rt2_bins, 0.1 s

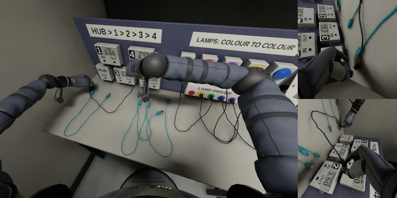R 554 48 1029, 72 -20 -67, 26 96 0, 5, tips 16 32 124, 18 58 126, 7 45 63, -11 42 56, -22 42 51. L 678 424 865, 73 10 -67, -14 99 0, 18, tips 15 -24 124, 15 -70 125, 6 -43 74, -10 -40 66, -22 -40 59. Base. Head 0 48. Camera 129 0 1322, 67 0 -74, 0 -100 0

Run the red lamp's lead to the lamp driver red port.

0 128 128 128 128 128 128 255 129 129 128 128 128 128 128 128 128 128 129 128 128 128 128 128 128 128 128 128 128 207 128 128 128 128 128 128 128 128 128 128 128 128 128 128 128 128 128 128 128 128
